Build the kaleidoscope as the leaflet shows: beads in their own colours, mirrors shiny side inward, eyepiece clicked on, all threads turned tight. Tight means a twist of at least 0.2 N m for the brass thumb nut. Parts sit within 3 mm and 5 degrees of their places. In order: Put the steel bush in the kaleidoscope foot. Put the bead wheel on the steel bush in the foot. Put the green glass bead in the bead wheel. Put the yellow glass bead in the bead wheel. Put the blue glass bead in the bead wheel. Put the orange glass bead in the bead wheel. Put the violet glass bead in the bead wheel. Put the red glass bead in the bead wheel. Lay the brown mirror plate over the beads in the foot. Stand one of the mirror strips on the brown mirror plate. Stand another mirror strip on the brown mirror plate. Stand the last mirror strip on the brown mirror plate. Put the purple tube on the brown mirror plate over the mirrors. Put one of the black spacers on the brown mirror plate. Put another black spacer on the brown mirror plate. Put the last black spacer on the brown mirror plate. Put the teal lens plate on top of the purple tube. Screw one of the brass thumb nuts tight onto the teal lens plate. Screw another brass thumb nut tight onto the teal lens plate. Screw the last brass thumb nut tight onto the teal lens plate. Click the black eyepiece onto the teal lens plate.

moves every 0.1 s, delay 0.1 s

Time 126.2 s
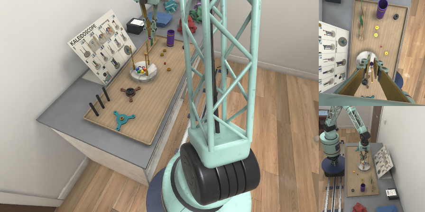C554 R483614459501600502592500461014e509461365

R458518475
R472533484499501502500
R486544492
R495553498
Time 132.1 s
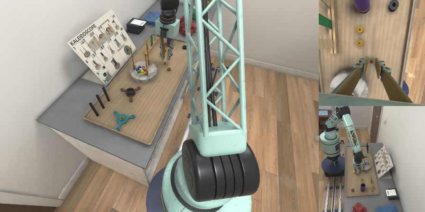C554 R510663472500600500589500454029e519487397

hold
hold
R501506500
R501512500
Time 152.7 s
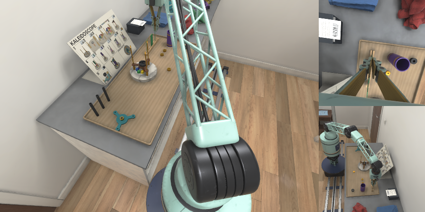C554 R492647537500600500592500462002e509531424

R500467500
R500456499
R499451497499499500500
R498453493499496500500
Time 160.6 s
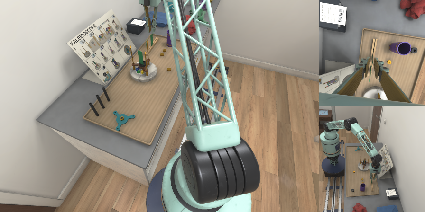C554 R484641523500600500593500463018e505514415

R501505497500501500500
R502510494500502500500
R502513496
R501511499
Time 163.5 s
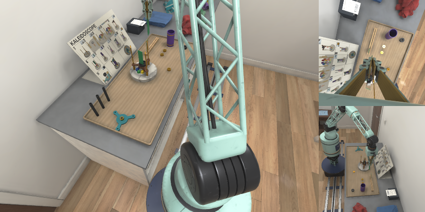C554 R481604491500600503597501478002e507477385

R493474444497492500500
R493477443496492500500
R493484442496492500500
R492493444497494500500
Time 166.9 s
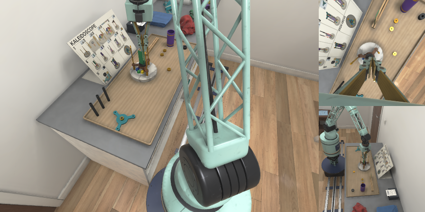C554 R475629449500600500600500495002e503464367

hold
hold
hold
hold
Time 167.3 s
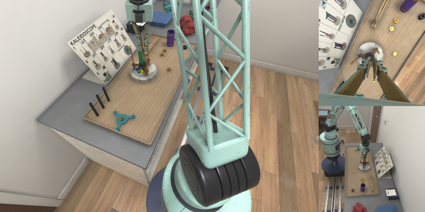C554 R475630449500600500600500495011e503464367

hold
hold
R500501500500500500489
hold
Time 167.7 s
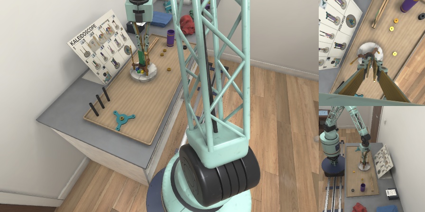C554 R475630449500600500600500495011e503464367

hold
hold
hold
R500498500
R500497500
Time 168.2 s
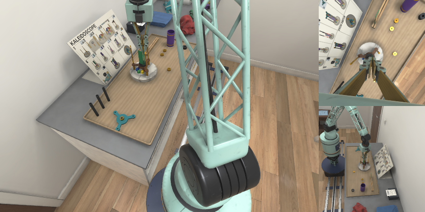C554 R475630449500600500600500495002e503464367

R500499500
R500503500
hold
hold
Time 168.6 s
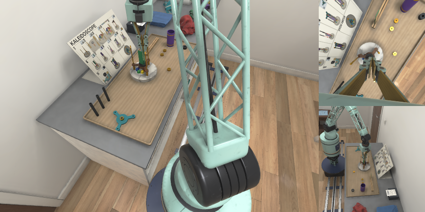C554 R475630449500600500600500496002e503464367

hold
R500500500500500500510
R500500500500500500505
hold
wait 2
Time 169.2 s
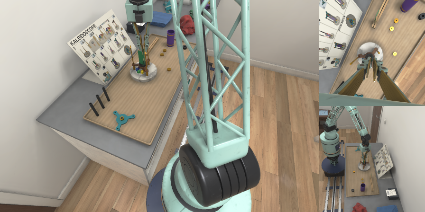C554 R475630449500600500600500495011e503464367

hold
R500492500
R500483501
R501471504501501500500
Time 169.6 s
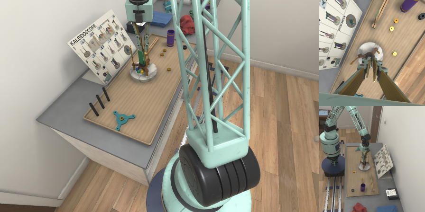C554 R475629449500600500600500495011e503463366

R501465510503503499507
R501470525507506499500
R500484542512509499500
R501501554514511497500
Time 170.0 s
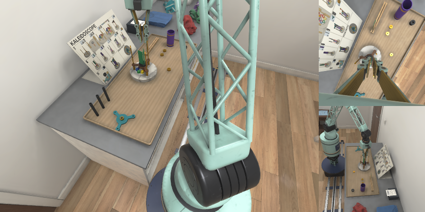C554 R476615454500600506600500491012e505459361

R501511558516512496500
R500521559516512496500
R500526557516511496500
R500530554515509496500
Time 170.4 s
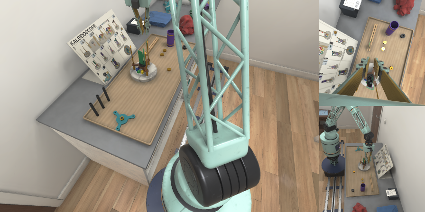C554 R476619478507597524596499474018e501465369

R500534550514508496500
R500534541510505497500
R500533530507502498500
R501526517
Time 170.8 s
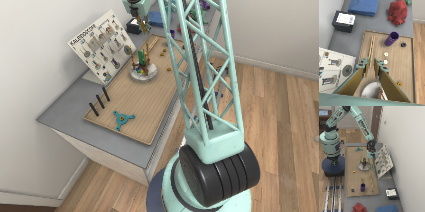C554 R476632499515592536593499462018e494479383

R500519507
R500510501
R500506500
hold
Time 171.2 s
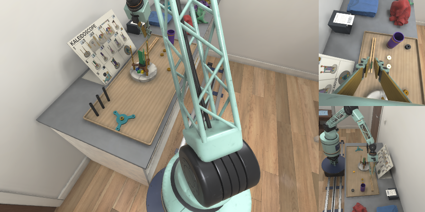C554 R476641503516591539592500462018e492484388

hold
hold
hold
R500505498
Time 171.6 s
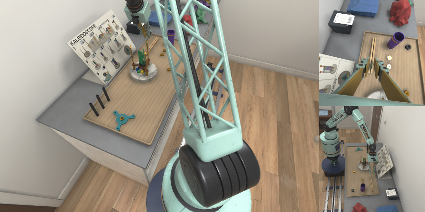C554 R476641503516590540593500462018e492484388

R501509496
R501509496500501500500
R501504498
hold
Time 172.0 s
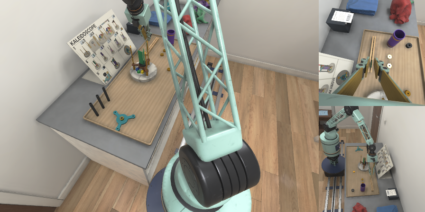C554 R477644502516590539592500461018e492485389

R500500500
R500500500500500500482
hold
hold
hold
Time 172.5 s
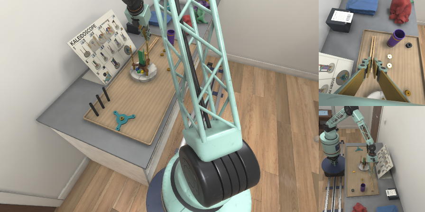C554 R477644502516590539592500461003e492485389

hold
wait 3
R500493500
R500484500
R500472499
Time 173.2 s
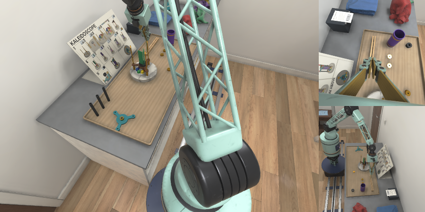C554 R477644502516590540592500461002e492485388

R500465499499500500500
R499467497499501500500
R499474493499504500500
R498476482500510500500
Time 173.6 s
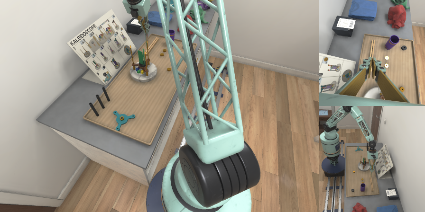C554 R477630501516591539592501461002e494478382

R497471469500515499500
R495467458499519499500
R494467453498522499500
R494468450498523499500
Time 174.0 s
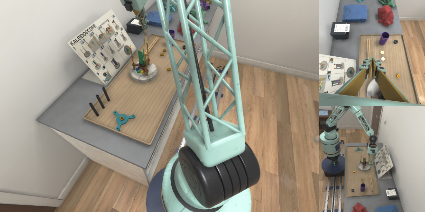C554 R476618489523590537583502444002e493470371

R494469450498523498500
R494470449497522499500
R494472449497520499500
R495477454497516499500
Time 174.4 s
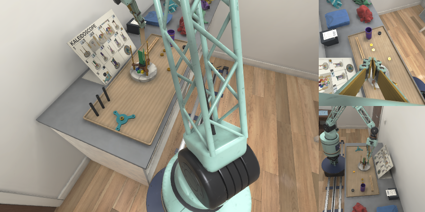C554 R473604467533590528560503420002e491461357

R495485462497512499500
R497498474
R498511486
R499528496
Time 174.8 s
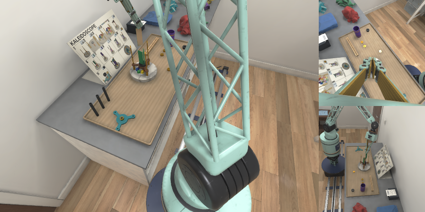C554 R471597451537590521546502411002e490456348

R500541500499501500500
R500544500
R500539500
R499529499
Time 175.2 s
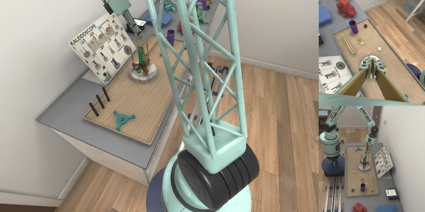C554 R471612450539590519545499411002e485461355

R500519500
R500509499
R500504500
hold
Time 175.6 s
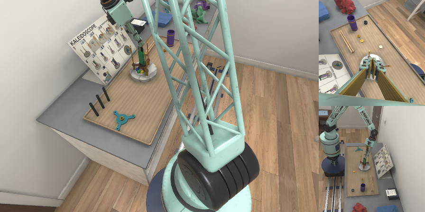C554 R471622450538590520545500411002e483464359

hold
hold
R500501499
R501502498
R501502498
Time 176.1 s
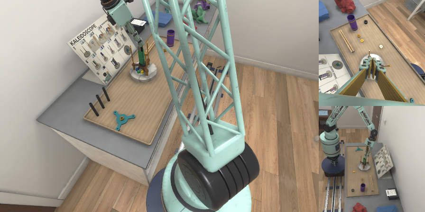C554 R471622450538591520545500411002e483464359

R501501498
R500502499
R500503500
R500503501
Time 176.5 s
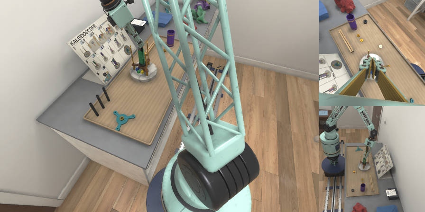C554 R471623449538590520545501411002e483464359

R500503501
R499504501
R499506500
R500506500
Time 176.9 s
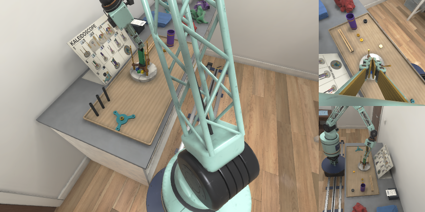C554 R471625449538590519545500411002e483465360

R500505500
R500503500
hold
hold
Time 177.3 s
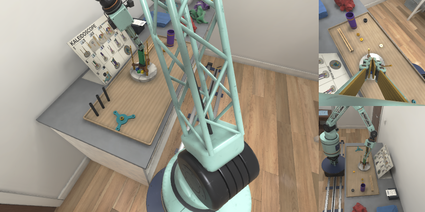C554 R471626449538590520545500411002e482466361

R500501500499500500510
R500501500499500500503
hold
hold
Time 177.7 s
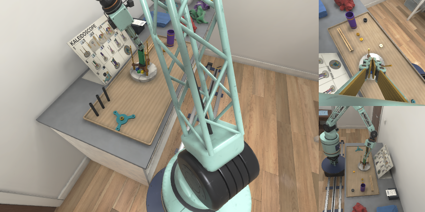C554 R471626449538591519545500411002e482466361

hold
hold
hold
hold
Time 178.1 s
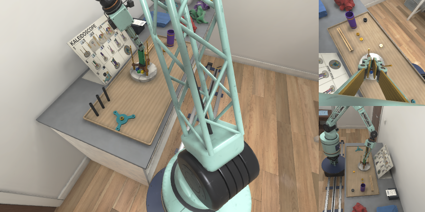C554 R471627449538591519545500411008e482466361

hold
hold
R500492500
R501484502
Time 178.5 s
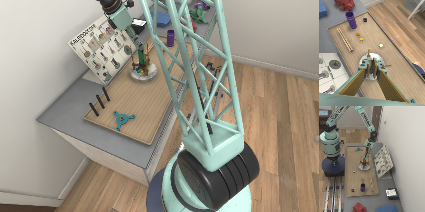C554 R471626449538591519545500411008e482466361

R505476509499499502500
R512476518498497503540
R522482533497496506540
R528492545496495508540
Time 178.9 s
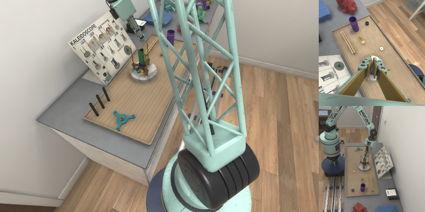C554 R474617455534592519548500412008e487463359

R532501552495494509540
R532505552495493509540
R533508552496493508532
R533511552496494508500
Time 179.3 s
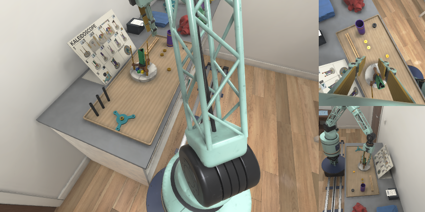C554 R488617477521597512556498417060e499467371

R532513552497494508500
R532515552497494508500
R532517550497495507500
R532518551498495506500
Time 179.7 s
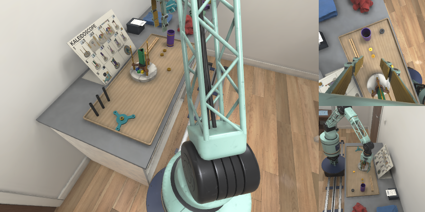C554 R502622499509600505563498422070e511480389

R531521550498496506500
R530522548499497505500
R526525542500497503500
R520523533
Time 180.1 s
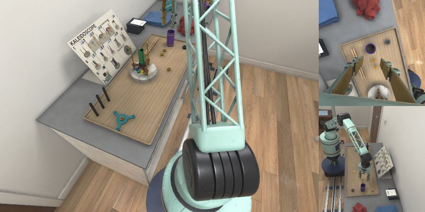C554 R515630519501600499567499426070e522501408

R512520521502500500500
R505517509
R501511502
R499505500
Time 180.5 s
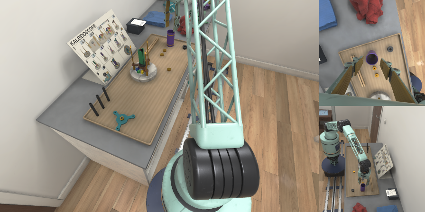C554 R520639527499600498568499426070e526514417

hold
hold
R500500500
hold
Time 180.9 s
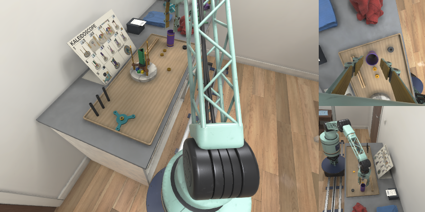C554 R519639527500600500568500426070e525513417

R500502500
R500508500
R500515500
R500519500
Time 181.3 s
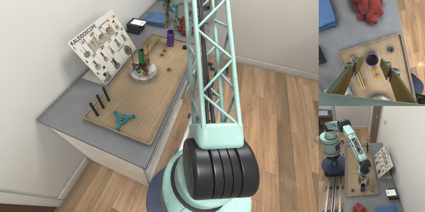C554 R520641527500600500568500426070e525513417

R500518500
R500512500
R500506500
hold
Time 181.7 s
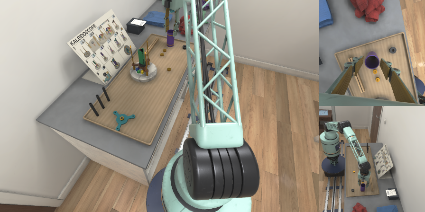C554 R520648527500600500568500426070e525516419

hold
hold
R500500500500500500483
hold
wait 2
